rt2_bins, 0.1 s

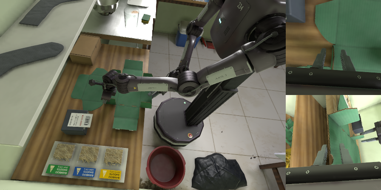R 401 99 5, 75 57 -33, 42 -3 91, 30. L 683 174 65, 26 -1 -97, -6 -100 0, 36. Base. Camera 527 607 824, -8 -53 -85, -100 -1 10

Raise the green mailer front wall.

0 128 128 128 128 128 128 185 128 128 128 128 128 128 172 128 128 128
